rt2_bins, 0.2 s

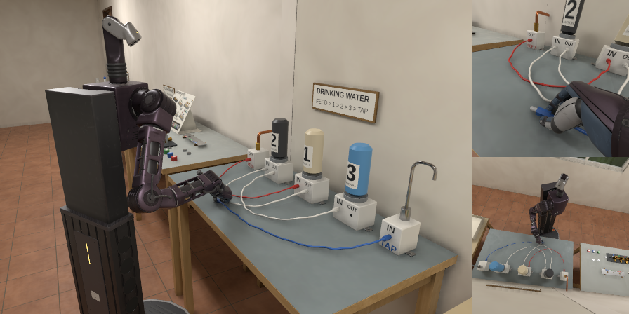R 290 -240 12, 19 49 -85, 93 -37 0, 3, tips 14 28 104, 13 51 105, 6 37 60, -8 33 54, -18 33 49. Base. Camera -764 -998 636, 80 51 -32, 53 -85 -1

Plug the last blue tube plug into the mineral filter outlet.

0 128 126 148 128 128 126 255 128 129 128 128 127 128 128 128 127 128 128 127 128 128 128 128 128 128
